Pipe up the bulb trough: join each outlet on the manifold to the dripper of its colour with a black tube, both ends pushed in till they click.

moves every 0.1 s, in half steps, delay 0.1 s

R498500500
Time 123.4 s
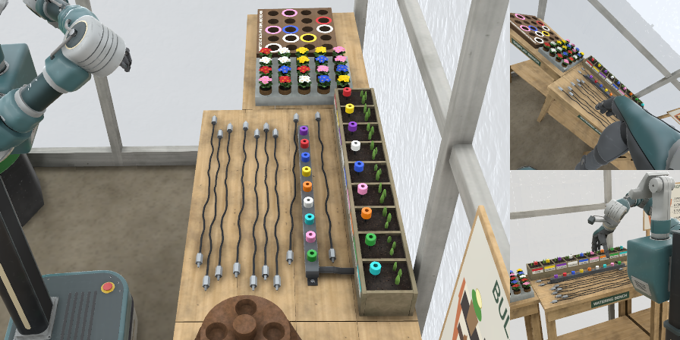C542 R395716597499600500600501507096t515488623i521606624m504606625r487607622l472604602e412660525

Rm500498500
Ri498500500m500481499r500489501l500498501
Ri496500500m500456485r500458494l502476507
Ri495500500m502444462r502436467l506446496
Rm502457456r503448447l507438468
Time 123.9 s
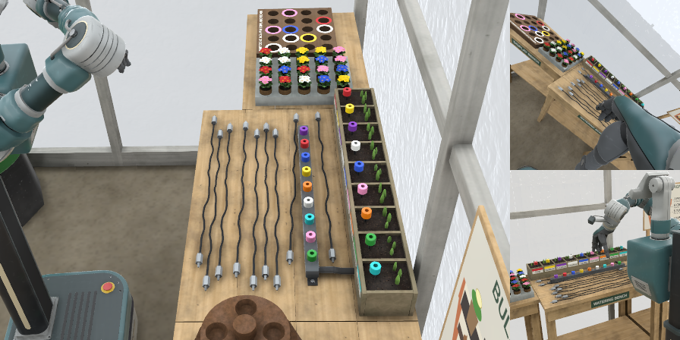C542 R396716597499600500600501507087t515488623i518605624m504574618r487579621l473590608e412660525

Ri498500500m502481468r502475456l504461454
Rr501496478l502488462
Rm500499494
Ri499499500m500500495r500501495l501500494
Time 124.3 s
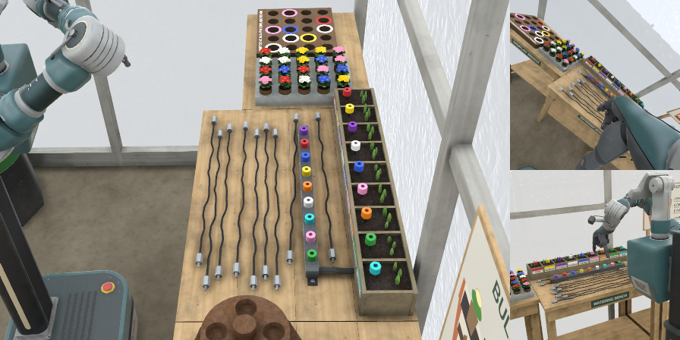C542 R395716597499600500600501507072t515488623i516605624m506544579r490539571l478539563e412660525

R482482492t500506501i499494501e479472489
R460456479t500511501i500489501e448436474
R458456479t500512501i500486498e453444475
R475478490t500511499i500487493e478478487
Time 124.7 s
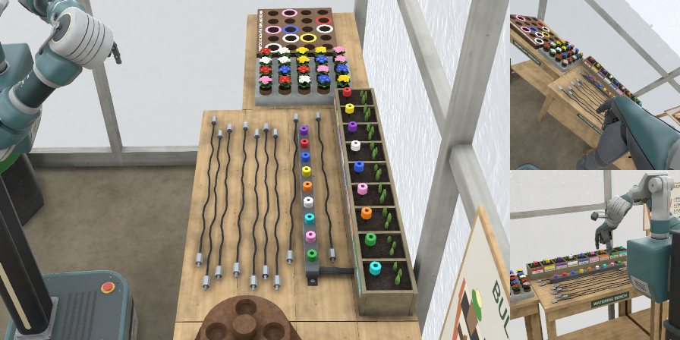C542 R392712595499600500600501506063t515493624i515599625m506544574r490540567l479539560e407653523

Rt500511494i500487486
Rt500513486i501488485
Rt500511484i501489490
Rt501509488i502490496
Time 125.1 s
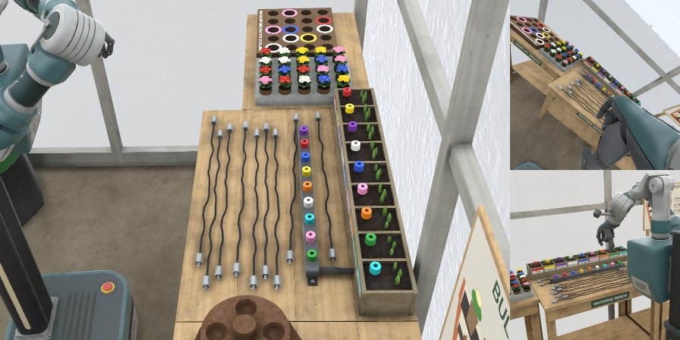C542 R390709594499600500600501507034t516512616i516578610m506544574r490540567l479539560e404651521

Rt501511494i501491499
R495500503t501510498
R495500503t500503499i501495499r500500499
Rt500510496i502487494m500500498r500500497l500501498
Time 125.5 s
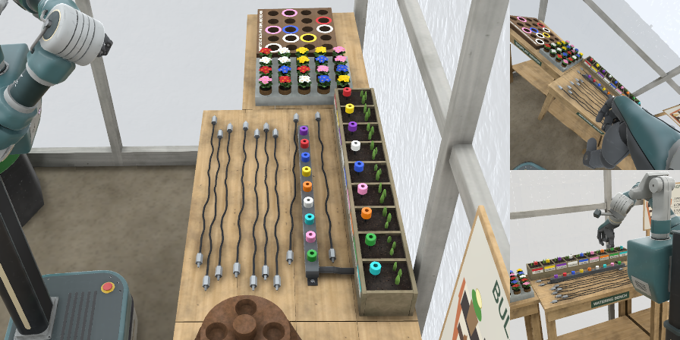C542 R389709594499600500600501507018t517523607i517568608m506544574r490540567l479539560e404651521

Rt500499500i500499500m501500500r500500499l500501500
Rt501502500l500500501
Ri499507503m500500501r500500501
R498492500r500500501e500492500
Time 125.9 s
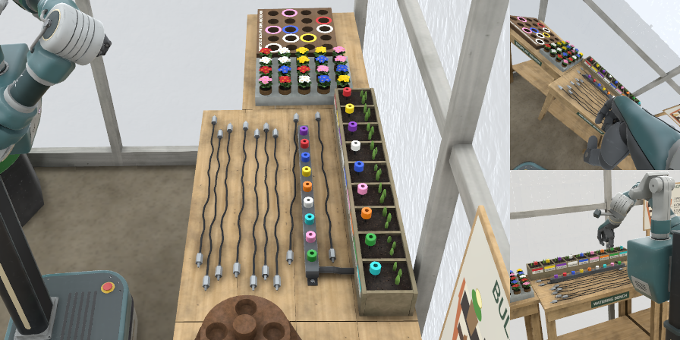C542 R389709594499600500600501507014t517526606i517566607m507543574r490540565l479539559e404650521

R498478500e500478500
R497464503e500464500
R497452503e498458500
R497446503e497454497
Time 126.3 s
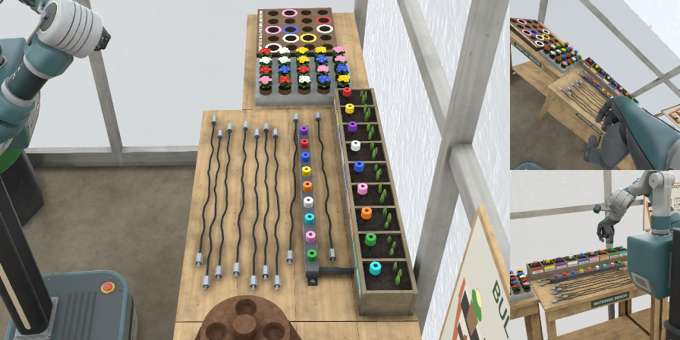C542 R389703594499600500600501507014t517526606i517568608m506543574r490540566l479539560e404646521

R498450500e500456498
R498454500e500456500
R499454502e500456500
R497456503e500456500
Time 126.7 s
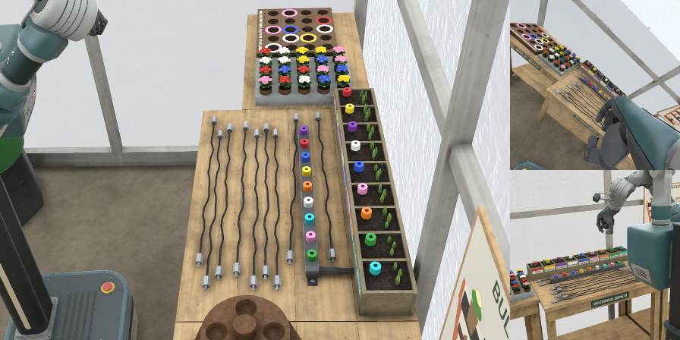C542 R389694594499600499600501507014t517526606i517568608m506543574r490540566l479539560e404637521

R497456503e500458500
R497458503e500458500
R497458503e502458500
R496466501e502460501
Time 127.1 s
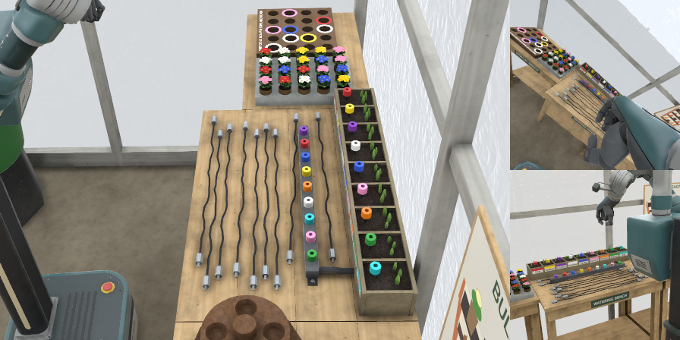C542 R389684594499600500600501507014t517526606i517568608m506543574r490540566l479539560e404628521

R498480500e505472503
hold
hold
hold
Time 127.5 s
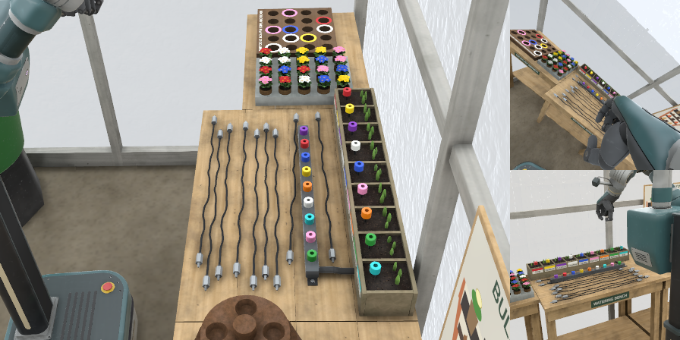C542 R389680594499600500600501507014t517526606i517568608m506543574r490540566l479539560e404621521

hold
hold
B502500503
B510499511
R499500502 B521499522
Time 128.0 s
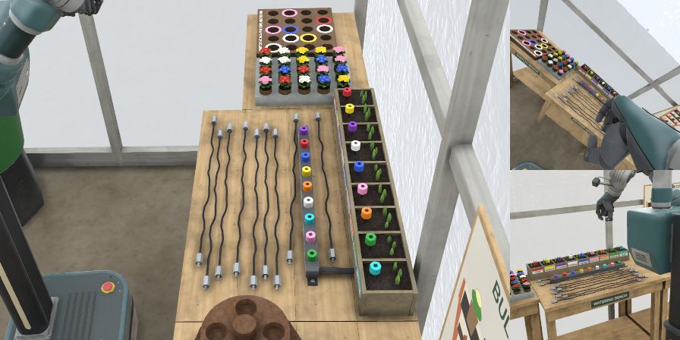C542 R389680594499600500600501507014t517526606i517568608m506543574r490540566l479539560e405622521

B532498534
B541498543
B547498550
B550498553
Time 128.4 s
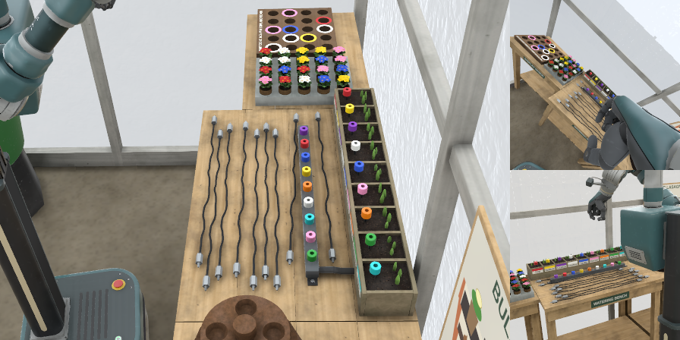C542 R399680601499600500598501517014t517526606i517568608m506543574r490540566l479539560e420622529

B551499554
B549499552
B544499548
B537498541
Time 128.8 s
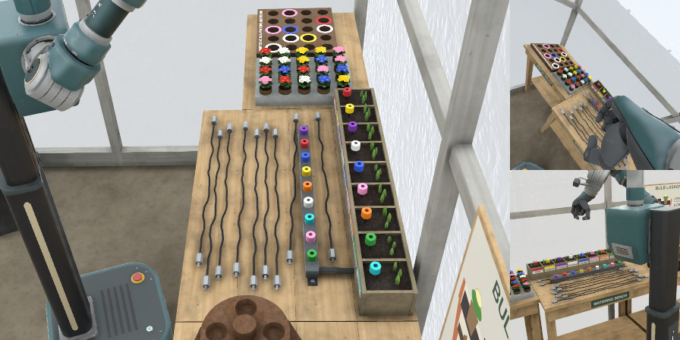C542 R414680613499600500595501532014t517526606i517568608m506543574r490540566l479539560e444622545

B528498531
B518499519
B507500508
hold
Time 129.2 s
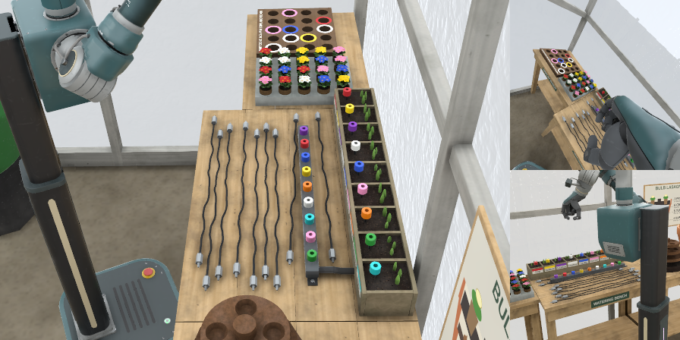C542 R419680620499600499592501540014t517526606i517568608m506543574r490540566l479539560e458621557

hold
hold
hold
hold
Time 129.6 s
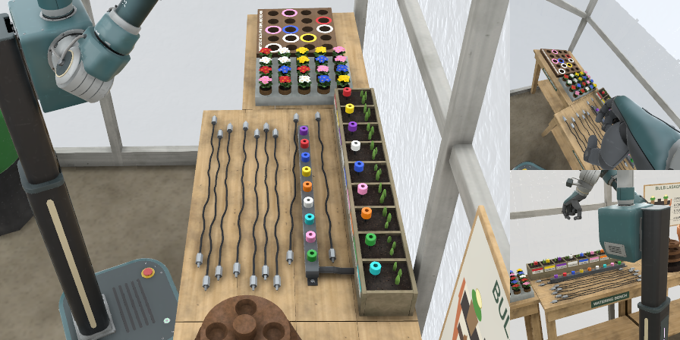C542 R418680620500600500592501540014t517526606i517568608m506543574r490540566l479539560e458621557

hold
hold
hold
R496500501
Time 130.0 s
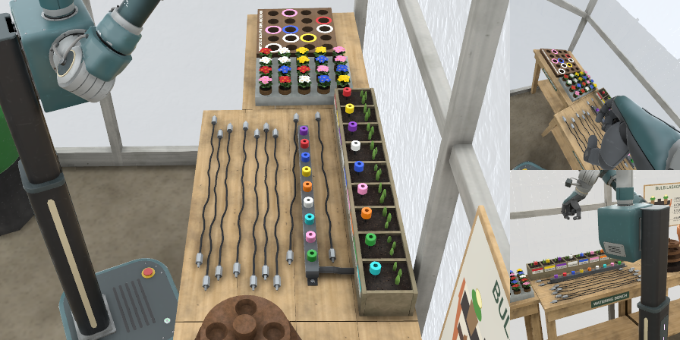C542 R419680620499600500592501540014t517526606i517568608m506543574r490540566l479539560e458622557

R500500502500498502500
R505500505501496504500
R510498506503494505500e525522492
R515498509506492509500e533532490
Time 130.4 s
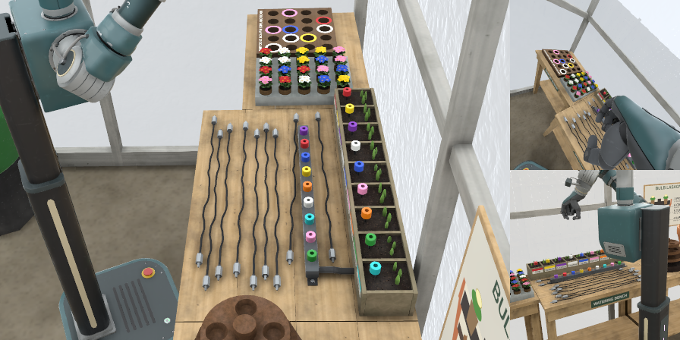C542 R420680621498600500591502541014t517526606i517568608m506543574r490540566l479539560e459623556

R519498510507490511500e544542485
R525498510509490512500e549552482
R534500512511488512500e554564476
R542502512514488513500e556574470
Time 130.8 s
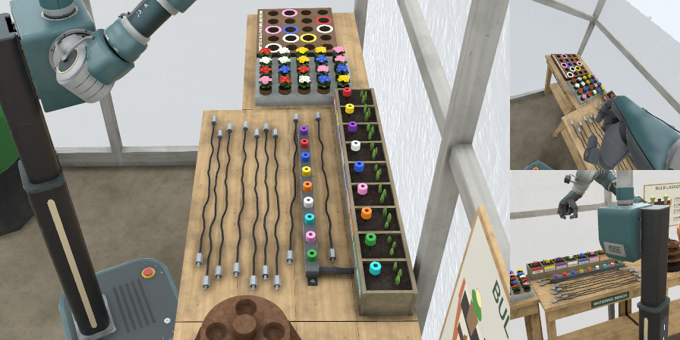C542 R425680623489599505587507548014t517526606i517568608m506543574r490540566l479539560e468631553

R550506510514488513500e557584465
R558510509515490513500e554594460
R565518505515492511500e549602455
R574524500516494508500e539606449
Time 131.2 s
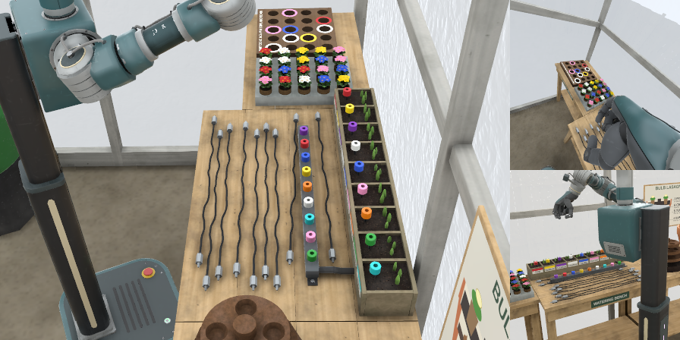C542 R436682625479597514582509556014t517526606i517568608m506543574r490540566l479539560e479648546

R580534497516496504500e535612440
R584544490513500503500e524612437
R588552481511502502500e512616433
R588560472508504498500
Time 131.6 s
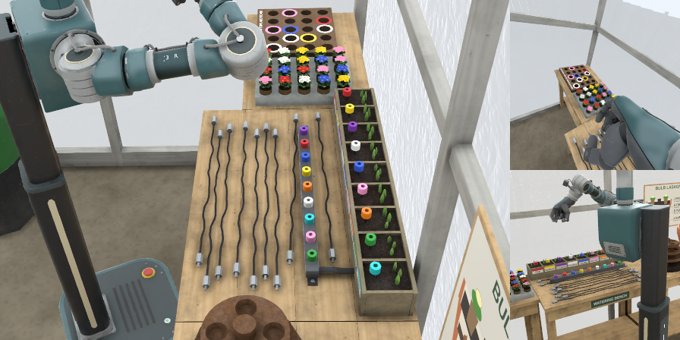C542 R454690624475594523581507559014t517526606i517568608m506543574r490540566l479539560e487671535

R586570465505506497500e490604426
R582574457502508493500e482606426
R576580450498510492500e474596426
R569582444494510491500e467578426
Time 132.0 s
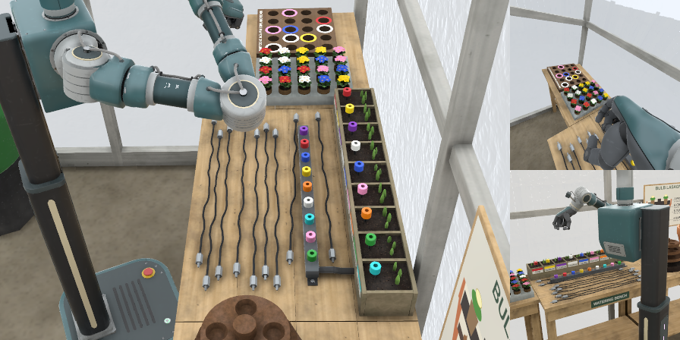C542 R473705615479594527583503555014t517526606i517568608m506543574r490540566l479539560e485693519

R559580438491508490500e462568429
R550576436489508488500e461554431
R544572438487506489500e461544440
R535566440485504489500e462536445
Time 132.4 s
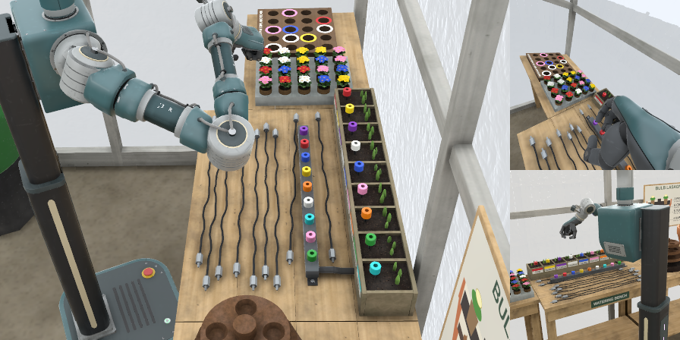C542 R485722601487597522587501550014t517526606i517568608m506543574r490540566l479539560e478707505

R527558444485504491500e463528451
R521548450487504491500e468518461
R515538459488502493500e474512463
R509528469490502494500e481508472
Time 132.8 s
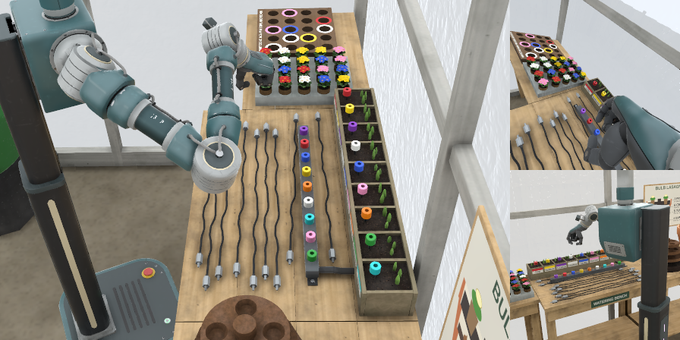C542 R491732590493599513588500548014t517526606i517568608m506543574r490540566l479539560e470714494

R507520478493502496500e485506481
R502512489
R499504496
hold
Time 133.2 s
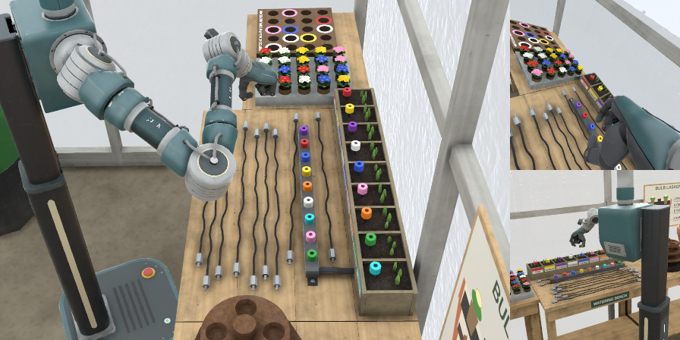C542 R493737585496600508588500548014t517526606i517568608m506543574r490540566l479539560e467715491

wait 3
R497498503
hold
hold
R501498494498498499500i500499500
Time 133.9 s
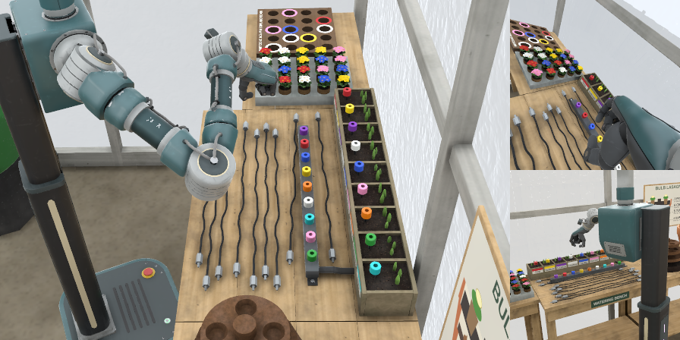C542 R493737585496600508588500548014t517526606i517568608m506543574r490540566l479539560e467715491

R508502449494490491500t500506500i500494500
R519508401489480482500t500508500
R521522377486476477500t500508498i501493497m500500499r500500499l500500498
R520536382484476477500t500498500i500498500m500500501r500499500l500500499
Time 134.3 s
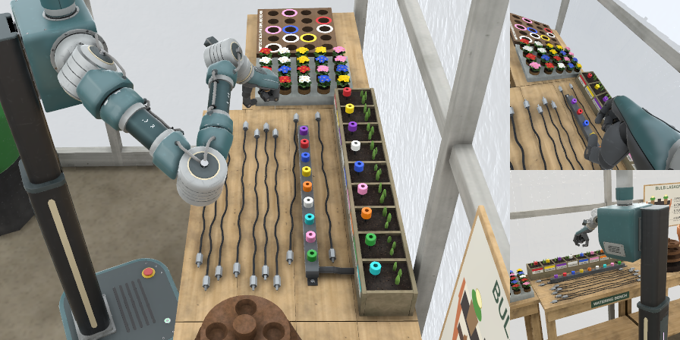C542 R496738575501600504584497554008t517531606i518564608m506543574r490540566l479539560e461709479

R520554396485476479500t500499501i500496501m500500501r500500501
R522566404487476479500t500499501m500500501r500500501
R519574411486476477500t500503500
R518574413486476477500t500504500
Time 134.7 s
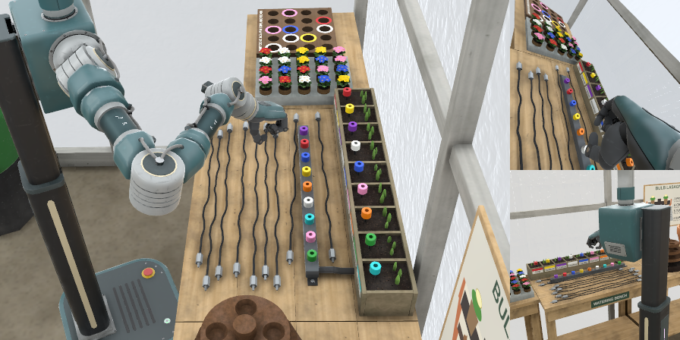C542 R501749551517598494572491568004t517532606i518559608m506543574r490540567l478539559e444691461

R517570418486476477500t501510495i502490494m500500498r500500498
R517564418486476477500t500501500i500499499m500501500r500500499
R516554422484474477500t500501499i500497498
R514542424484476477500t499497503i499505503m500500501r500500501
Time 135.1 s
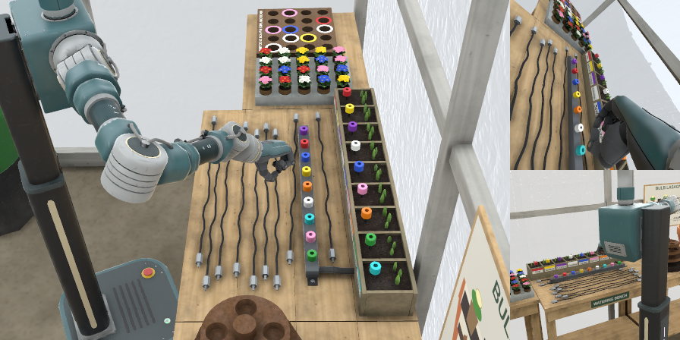C542 R506763532535593489557488581000t518539604i519553605m506543573r490540565l478539559e438679457

R512526433487478479500
R511514444489480480500t500499501
R511510452489482482500i500501500
R507508461490484484500e479514491
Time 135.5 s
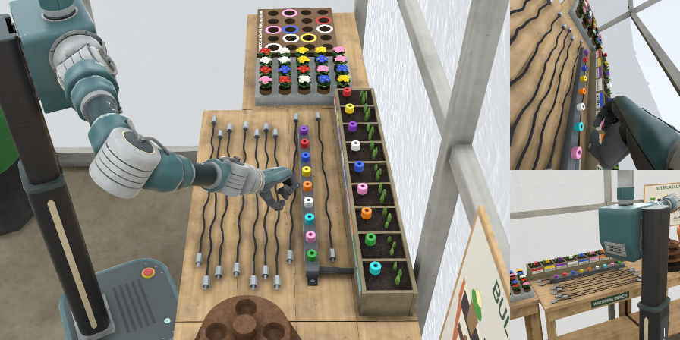C542 R509770517550585487541489591000t517536606i518558608m506543574r490540566l478539559e435676456

R507506469490484486500
R506506474490484486500
R504510474488484486500
R503512479488484486500
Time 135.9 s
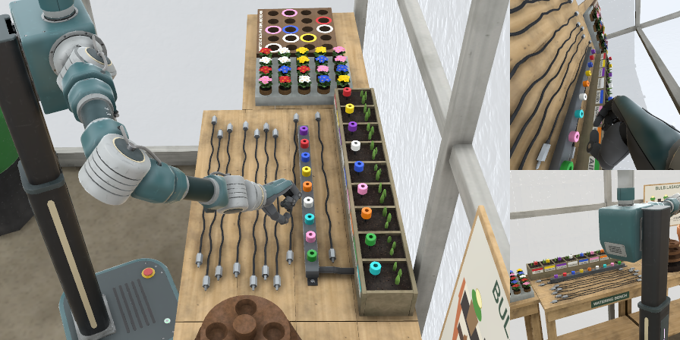C542 R511772509560579488529492595000t517536606i519558608m506543574r490540566l478539559e430678454

R502512481490484486500
R500516484490484484500
R502520481490484486500
R500524484493488489500
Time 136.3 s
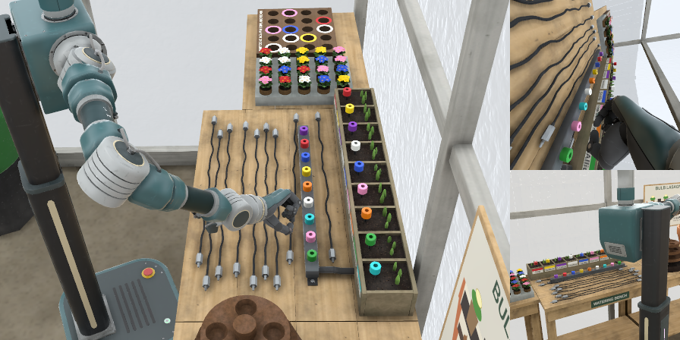C542 R513775503569571490517497598000t517536606i519558608m506543574r490540566l478539559e430679454

R501526487496492493500
R499526488497496495500
R501522487
R499514494
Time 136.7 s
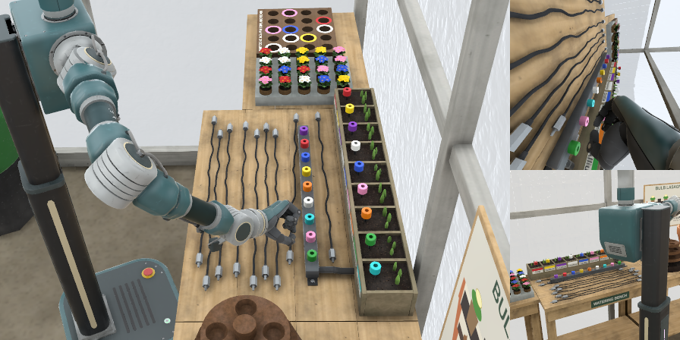C542 R514780500574567492510500599000t517536606i519558608m506543574r490540566l478539559e433681455

hold
hold
hold
R508520500
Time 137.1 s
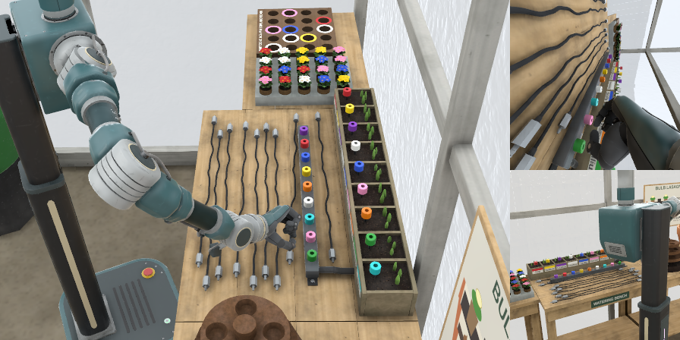C542 R514782499574567492510500599000t517536606i519558608m506543574r490540566l478539559e434682455

R516542500
R519554503
R515548502
R507538502
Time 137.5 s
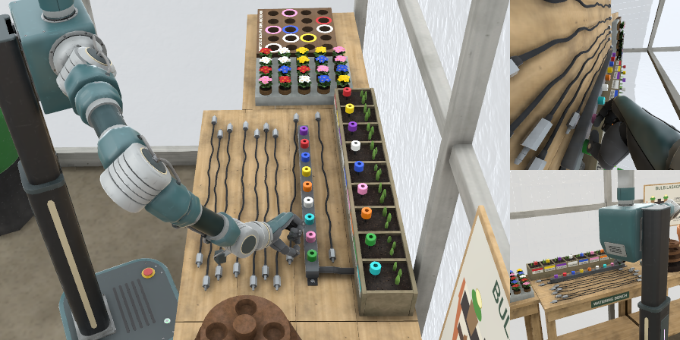C542 R517789499574567492510500599000t517536606i519558608m506543574r490540566l478539559e439687458

R500528502e524520515
R494522501
R492516502
R482512500
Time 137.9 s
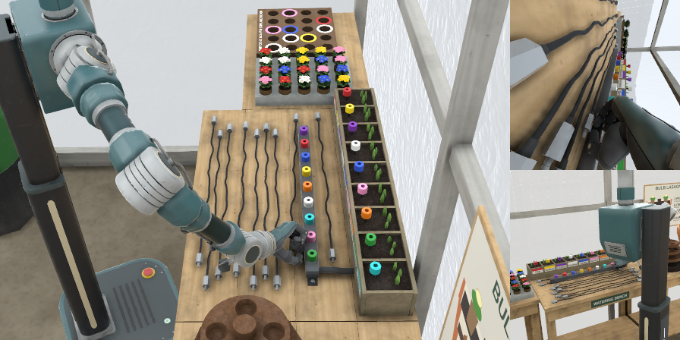C542 R518796499574567492510500599000t517536606i519558608m506543574r490540566l478539559e444691460

R476502502
R471498501
R471498501
R476496502
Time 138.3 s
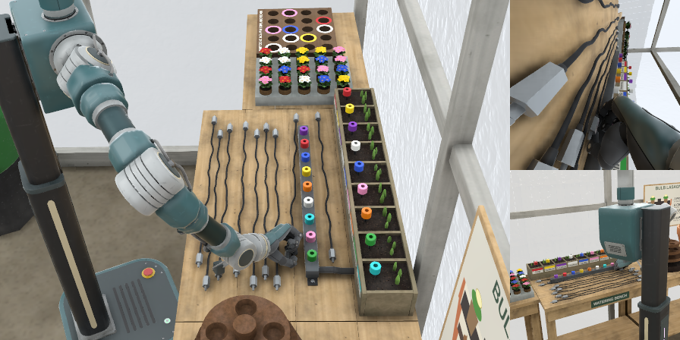C542 R514797499574567492510500599000t517536606i519558608m506543574r490540566l478539559e443691460

R482488502
R490474502
R498462500
R502456501
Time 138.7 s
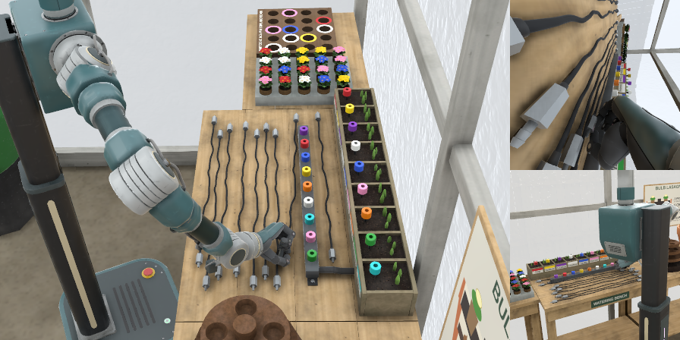C542 R510795499574567492510501599000t517536606i519558608m506543574r490540566l478539559e441689458

R502458501
R500474502
hold
R499498502
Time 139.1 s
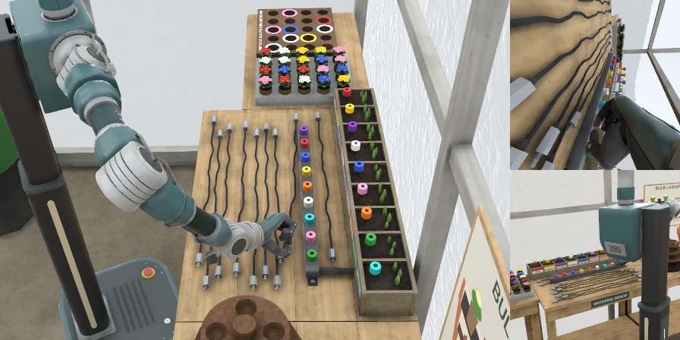C542 R511787499574567492510501599000t517536606i519558608m506543574r490540566l478539559e437684456

hold
R499496504502502500500t500497500i499503500
R498488519512516497500t500491502i499509500
R500476533519532493500t500491500i499509500
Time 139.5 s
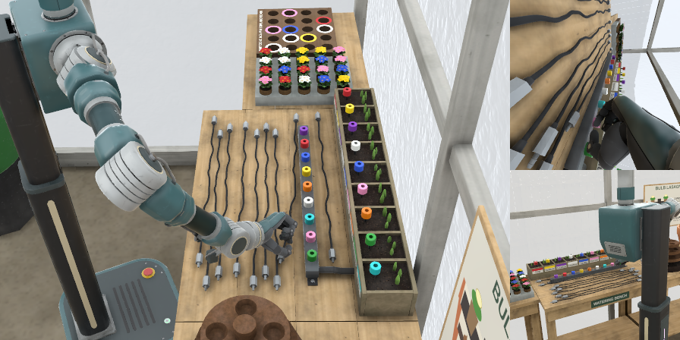C542 R512787499574567492512499599002t517535606i518559608m506543574r490540566l478539559e437684456

R498472542525540492500t500493500
R500470543527542493500
R500470543527540493500
R500468543529538493500
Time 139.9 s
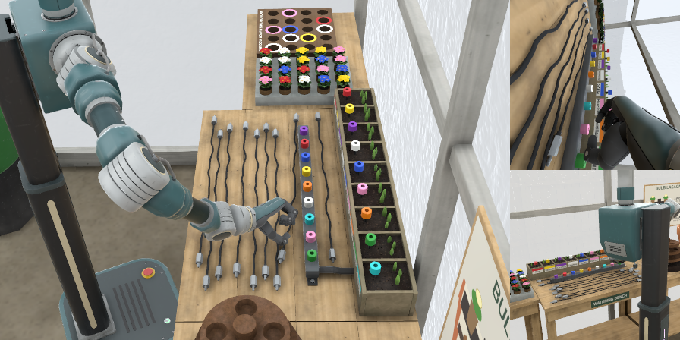C542 R512781507574565483539480590014t517527606i517567608m506543574r490540566l478539559e438685457

R499468546532536494500
R500466549532534496500
R501466553532532496500
R501466555532530496500
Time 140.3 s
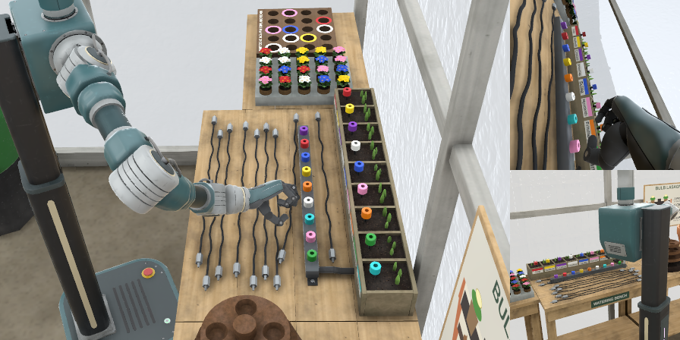C542 R513775517571567479559460571014t518526607i517567608m506543574r490540566l478539559e441689459

R503466561534528498500
R502466565535526500500e538524528
R504474573535524502500
R503482582536522504500
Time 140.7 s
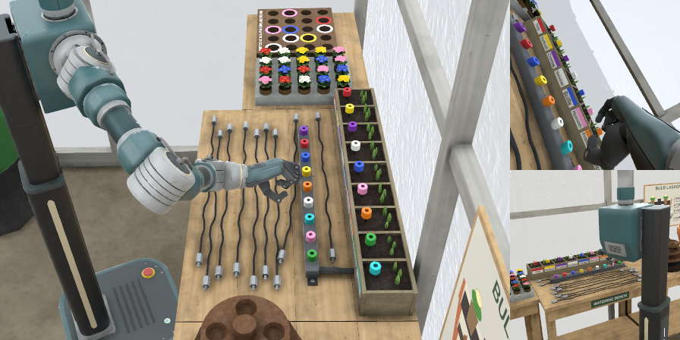C542 R513768530568571482570445545014t518526607i517567608m506543574r490540566l478539559e448694463

R503492588535522508500
R504496592535522510500
R503502598536520512500
R505506604536518514500e552544576
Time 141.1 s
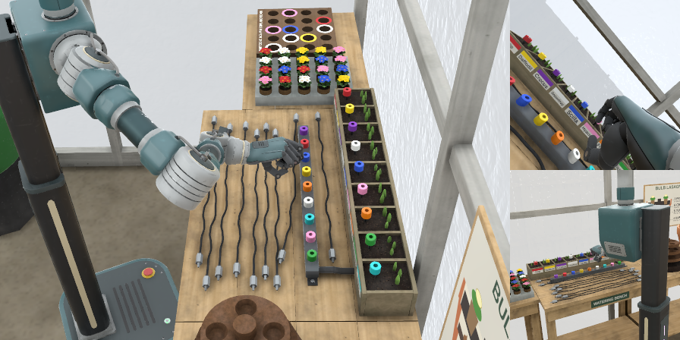C542 R515767549561579491579441518014t518526607i517567608m506543574r490540566l478539559e459703474

R506508610535518516500
R508506615533518517500
R505508620534516521500
R506508624534516522500e532538595
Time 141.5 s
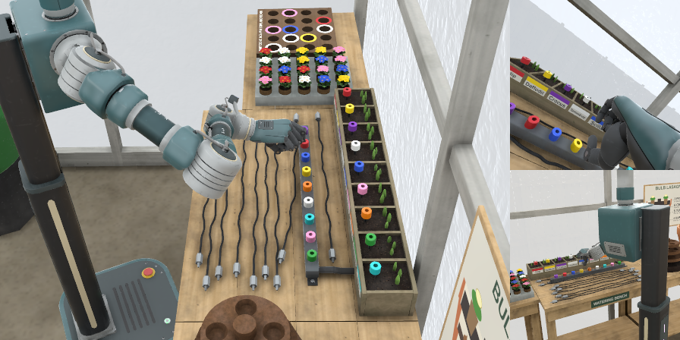C542 R516769573551586505586449493014t518526607i517567608m506543574r490540566l478539559e469713491

R506508626533516525500e529532602
R508506632531516527500e522532606
R508508632528514528500e514528608
R507510628524510529500e508522607
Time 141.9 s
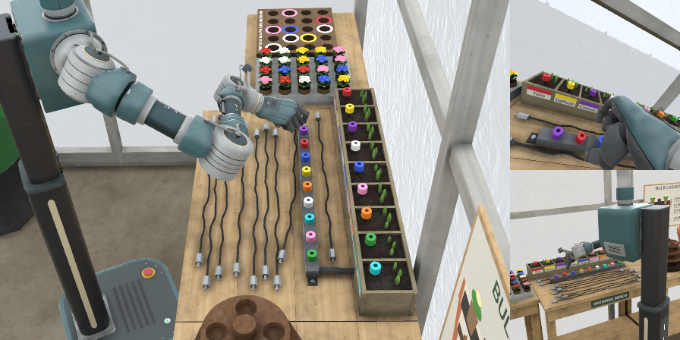C542 R518772597538591518591467474014t518526607i517567608m506543574r490540566l478539559e475721513

R506520618517506527500e503516598
R504534602512500526500e497514589
R505552581506494523500e491514572
R504562559503492520500e489514556
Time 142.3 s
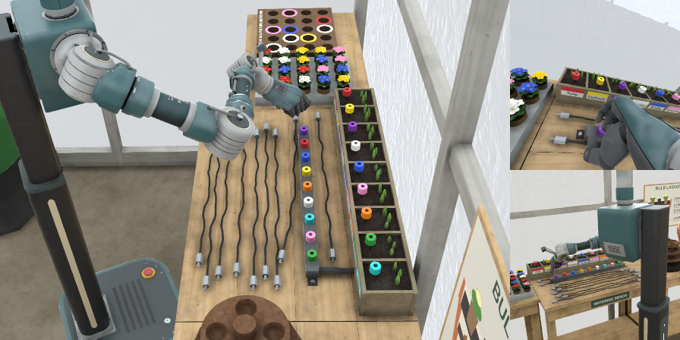C542 R519778625518594530594493467014t518526607i517567608m506543574r490540566l478539559e475725535

R501544531501494512500
R498516509
R498500499
hold
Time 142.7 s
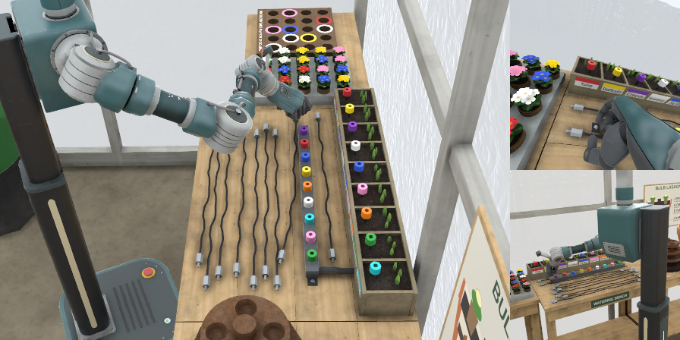C542 R519785630509595531595500470014t518526607i517567608m506543574r490540566l478539559e474727542

hold
hold
R498500500
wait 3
R499516513502504500500
R500534527506510499500
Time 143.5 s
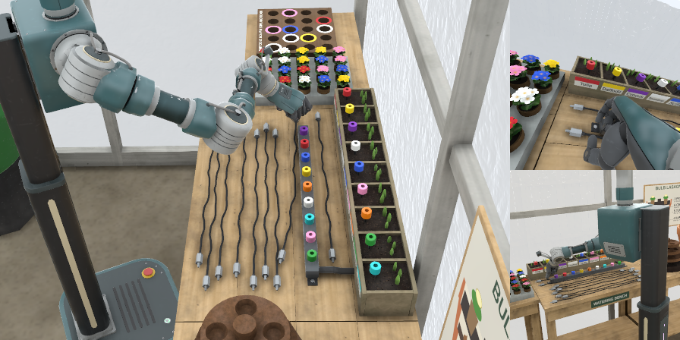C542 R519786630510595531595500470014t518526607i517567608m506543574r490540566l478539559e474727542

R498544535508512498500
R499540531505510497500
R498536519503506497500
R498528507
